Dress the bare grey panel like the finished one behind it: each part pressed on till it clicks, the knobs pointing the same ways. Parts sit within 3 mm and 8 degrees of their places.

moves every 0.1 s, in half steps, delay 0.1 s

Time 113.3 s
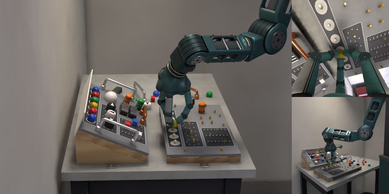C523 R518654568503600501566499425014t500486652i513508652m486508652e585597588

R500512500
R500512502
hold
R500502500
hold
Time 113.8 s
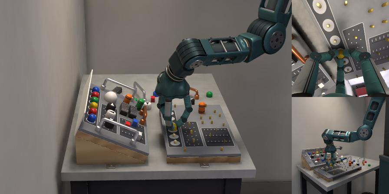C523 R518657568503600501566498425014t500486652i513508652m486508652e585596588

R500500500
Rt500514492i482490489m518489489
R500506500t500522486i473485480m527484480
R500514500t500524485i471484478m529483478
R500522500m529482478
R500530500t500520488i475486482m526484481
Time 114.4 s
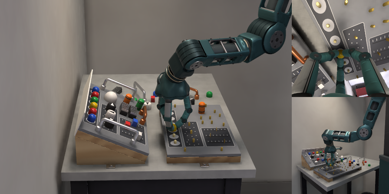C523 R518657568503600501566499425012t500487651i513507651m487508651e584596588

R500530500t500516491i479488487m522487486
hold
hold
R502510500t500514493i482489490m520488488
R502496500
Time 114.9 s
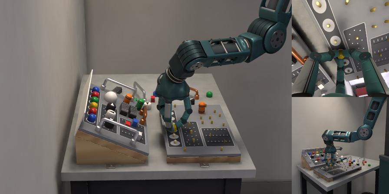C523 R518658568502600500566499425012t500487651i512507650m486508651e584596588

R500496500t500513493i484491490m518489489
R502496500t500514493i483490489m519489488
Rt500515492i481489488m520488487
hold
Rt500512494i486492492m516491491
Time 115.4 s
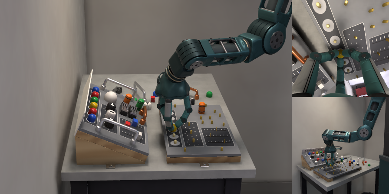C523 R518657568503600501566498425012t500487651i512507650m486508652e585597588

Rt500504498i495497497m506497497
R498494500500502500500t500499500i501500500m500500499
R492484512500508500500t500499500m499500500
R485472527500514500500t500498500i501501500m499501500
R476472545502522502500t500495500i503502500m496502500
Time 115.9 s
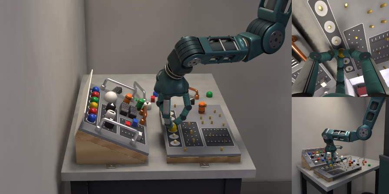C523 R517654570503600500562498422015t500485651i513508651m485509652e583596589

R467474560502530502500t500489501i509505501m491505501
R464476564500534502500t500490501i509505501
R464474566500534502500
R465474568502532500500t500497500
R462474567502532500500i502501501
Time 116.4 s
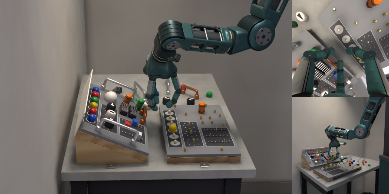C523 R508647588502600500536500407036t500474652i523513652m477513653e575594591

R461474569500534502500
R459472571500534502500
R460472573500534502500
R460474575502532502500
R458480576502532502500
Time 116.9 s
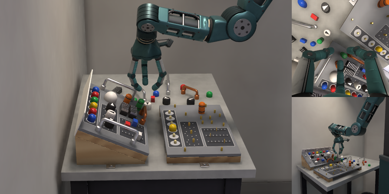C523 R497639608501600500505500400038t500473652i524514653m476514653e562588597

R459488571500530502500
R467500560500524502500
R478510543500518500500
R490510520500510500500
R497506505
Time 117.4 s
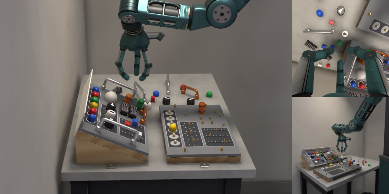C523 R489640622501600499485500401038t500473652i524514653m476514653e552581603

R500504500
hold
hold
hold
R500510500e500510500
R500526500e500526500
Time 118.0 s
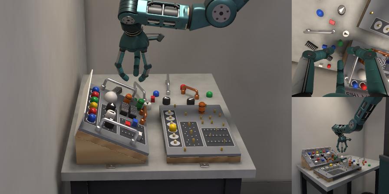C523 R489640622500600500485500401038t500473652i524514653m476514653e552582603

R500540498e500540500
R500548498e500544500
R500548500e500544500
R500542500e500542500
R500528500e500538500
